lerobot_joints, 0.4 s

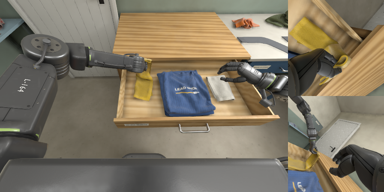R joints -13 113 -28 109 51 49 34, 455 -337 280, 48 53 -70, 47 52 71, 19, tips 13 23 104, 18 55 105, 3 56 105, -11 56 102, -23 57 92. L joints 92 15 -119 83 39 -48 -88, 669 19 183, 98 -16 -10, 10 -1 99, 3, tips 15 -33 104, 18 -50 106, 3 -49 106, -11 -46 102, -23 -48 91. Torso joints 660. Base. Head 0 57. Camera 123 -2 636, 54 0 -84, 0 -100 0
{"right_j1.pos": -13.3, "right_j2.pos": 113.4, "right_j3.pos": -27.6, "right_j4.pos": 109.2, "right_j5.pos": 50.9, "right_j6.pos": 49.4, "right_j7.pos": 34.0, "right_grip.pos": 24, "right_thumb_x.pos": 12.5, "right_thumb_y.pos": 23.4, "right_thumb_z.pos": 104.4, "right_index_x.pos": 17.8, "right_index_y.pos": 55.3, "right_index_z.pos": 105.4, "right_middle_x.pos": 3.3, "right_middle_y.pos": 55.6, "right_middle_z.pos": 105.3, "right_ring_x.pos": -10.8, "right_ring_y.pos": 55.8, "right_ring_z.pos": 102.2, "right_little_x.pos": -23.0, "right_little_y.pos": 57.1, "right_little_z.pos": 92.1, "left_j1.pos": 91.6, "left_j2.pos": 14.5, "left_j3.pos": -118.8, "left_j4.pos": 83.2, "left_j5.pos": 38.9, "left_j6.pos": -48.0, "left_j7.pos": -88.0, "left_grip.pos": 4, "left_thumb_x.pos": 14.9, "left_thumb_y.pos": -33.4, "left_thumb_z.pos": 104.2, "left_index_x.pos": 18.2, "left_index_y.pos": -49.6, "left_index_z.pos": 106.2, "left_middle_x.pos": 3.3, "left_middle_y.pos": -48.5, "left_middle_z.pos": 106.3, "left_ring_x.pos": -10.7, "left_ring_y.pos": -46.0, "left_ring_z.pos": 102.1, "left_little_x.pos": -23.2, "left_little_y.pos": -47.9, "left_little_z.pos": 91.5, "t1.pos": 660.3, "forward.pos": 0.0, "left.pos": 0.0, "turn_left.pos": 0.0, "pan.pos": 0.0, "tilt.pos": 57.3}

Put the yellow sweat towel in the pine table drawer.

{"right_j1.pos": -13.4, "right_j2.pos": 113.4, "right_j3.pos": -27.5, "right_j4.pos": 109.2, "right_j5.pos": 50.9, "right_j6.pos": 49.4, "right_j7.pos": 34.0, "right_grip.pos": 24, "right_thumb_x.pos": 12.2, "right_thumb_y.pos": 22.9, "right_thumb_z.pos": 104.7, "right_index_x.pos": 17.8, "right_index_y.pos": 55.3, "right_index_z.pos": 105.4, "right_middle_x.pos": 3.3, "right_middle_y.pos": 55.5, "right_middle_z.pos": 105.3, "right_ring_x.pos": -10.8, "right_ring_y.pos": 55.9, "right_ring_z.pos": 102.2, "right_little_x.pos": -22.9, "right_little_y.pos": 57.1, "right_little_z.pos": 92.1, "left_j1.pos": 91.4, "left_j2.pos": 16.4, "left_j3.pos": -119.4, "left_j4.pos": 92.3, "left_j5.pos": 38.6, "left_j6.pos": -52.8, "left_j7.pos": -85.4, "left_grip.pos": 0, "left_thumb_x.pos": 14.5, "left_thumb_y.pos": -39.5, "left_thumb_z.pos": 102.2, "left_index_x.pos": 17.9, "left_index_y.pos": -46.1, "left_index_z.pos": 105.2, "left_middle_x.pos": 3.5, "left_middle_y.pos": -46.3, "left_middle_z.pos": 105.0, "left_ring_x.pos": -10.7, "left_ring_y.pos": -45.9, "left_ring_z.pos": 102.1, "left_little_x.pos": -23.2, "left_little_y.pos": -47.8, "left_little_z.pos": 91.5, "t1.pos": 660.3, "forward.pos": 0.0, "left.pos": 0.0, "turn_left.pos": 0.0, "pan.pos": 0.0, "tilt.pos": 57.3}
